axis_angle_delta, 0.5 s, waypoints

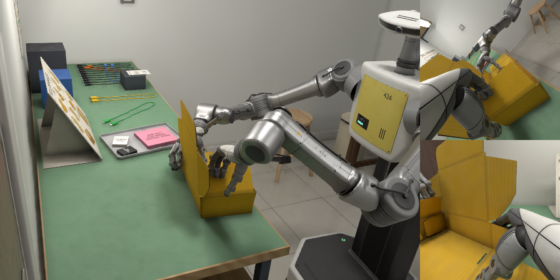R 748 -93 835, 2 71 -70, 95 21 24, 95, tips 10 -2 134, 24 109 135, 7 110 135, -11 111 131. L 738 164 928, 20 -14 -97, 1 99 -14, 58, tips 12 -13 134, 25 -88 135, 7 -88 135, -11 -89 131. Base. Camera 1107 1010 1510, -31 -84 -44, -95 32 7

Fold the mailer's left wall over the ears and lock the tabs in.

right position: 0.1 0.1 -0.6; rotation: -0.16 -0.97 0.20 1.8; gripper: 9.9; thumb: 0.0 -0.2 -0.1; index: 0.3 0.4 0.0; middle: 0.0 0.0 0.0; ring: 0.0 0.0 0.0
left position: 0.4 -2.7 -2.8; rotation: -0.91 -0.37 -0.21 5.2; gripper: 5.7; thumb: 0.0 -0.1 0.0; index: 0.0 -0.2 0.0; middle: 0.0 -0.1 0.0; ring: 0.0 0.0 0.0
base: 0.0 0.0 0.0
